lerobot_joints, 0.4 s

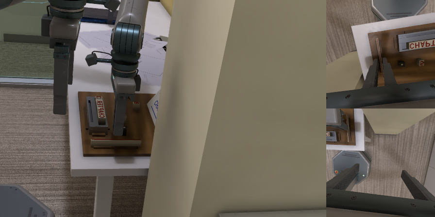R joints 12 81 -16 144 -99 95 -124, 333 -402 273, 0 0 -100, 0 -100 0, 128. L joints 77 -12 -114 80 80 -67 -77, 464 -193 72, 0 0 -100, -11 99 0, 14. Torso joints 813. Camera 404 -1241 686, 15 88 -45, 99 -10 13
{"right_j1.pos": 11.5, "right_j2.pos": 80.6, "right_j3.pos": -15.5, "right_j4.pos": 144.3, "right_j5.pos": -98.5, "right_j6.pos": 95.3, "right_j7.pos": -123.9, "right_grip.pos": 100, "left_j1.pos": 76.6, "left_j2.pos": -12.4, "left_j3.pos": -114.5, "left_j4.pos": 79.9, "left_j5.pos": 80.0, "left_j6.pos": -66.9, "left_j7.pos": -76.7, "left_grip.pos": 11, "t1.pos": 813.0}

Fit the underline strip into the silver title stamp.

{"right_j1.pos": 11.5, "right_j2.pos": 80.7, "right_j3.pos": -15.5, "right_j4.pos": 144.3, "right_j5.pos": -98.5, "right_j6.pos": 95.2, "right_j7.pos": -123.9, "right_grip.pos": 100, "left_j1.pos": 75.9, "left_j2.pos": -12.6, "left_j3.pos": -114.9, "left_j4.pos": 79.0, "left_j5.pos": 79.5, "left_j6.pos": -66.4, "left_j7.pos": -77.2, "left_grip.pos": 11, "t1.pos": 812.9}
